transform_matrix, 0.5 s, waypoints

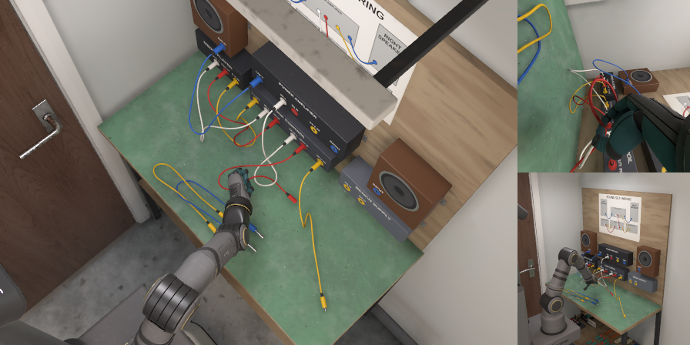R 542 198 111, 68 8 -73, 29 88 37, 0, tips 15 31 90, 16 43 91, 6 37 54. Base. Camera 158 -264 1593, 26 29 -92, 74 -67 0
matrix: -0.668 0.294 0.684 0.542 0.469 0.880 0.080 0.198 -0.578 0.374 -0.725 0.111; gripper: 0.000; thumb: 0.015 0.031 0.090; index: 0.016 0.043 0.091; middle: 0.006 0.037 0.054
base: 0.000 0.000 0.000

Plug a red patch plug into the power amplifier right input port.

matrix: -0.668 0.294 0.684 0.541 0.469 0.880 0.079 0.196 -0.578 0.374 -0.725 0.197; thumb: 0.016 0.046 0.082; index: 0.019 0.030 0.082; middle: 0.006 0.038 0.053
